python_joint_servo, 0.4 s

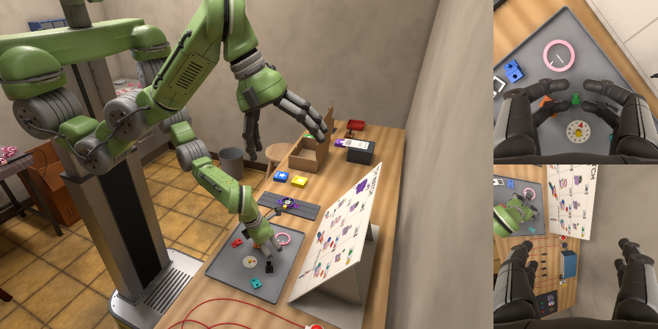R joints -9 56 61 18 127 142 129, 694 -94 486, 41 11 -90, 90 8 42, 126, tips 18 -74 147, 18 74 147, -18 74 147, -18 -74 147. L joints -29 31 12 54 15 -113 -156, 612 14 30, 24 29 -93, 77 -64 0, 18, tips 18 17 131, 18 -17 130, -18 -17 131, -18 17 131. Torso joints 720. Base. Camera 866 -565 748, -41 74 -53, 89 46 -5
right.servo_j([-0.149, 0.981, 1.071, 0.314, 2.219, 2.487, 2.244])
right.gripper.move(0.126)
right.move_thumb(0.018, -0.074, 0.147)
right.move_index(0.018, 0.074, 0.147)
right.move_middle(-0.018, 0.074, 0.147)
right.move_ring(-0.018, -0.074, 0.147)
left.servo_j([-0.499, 0.535, 0.216, 0.942, 0.267, -1.967, -2.727])
left.gripper.move(0.018)
left.move_thumb(0.018, 0.017, 0.131)
left.move_index(0.018, -0.017, 0.130)
left.move_middle(-0.018, -0.017, 0.131)
left.move_ring(-0.018, 0.017, 0.131)
torso.move(0.720)
base.move(0.000, 0.000, 0.000)

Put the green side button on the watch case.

left.servo_j([-0.498, 0.544, 0.195, 0.924, 0.244, -1.919, -2.755])
left.move_thumb(0.018, 0.018, 0.130)
left.move_middle(-0.018, -0.017, 0.130)
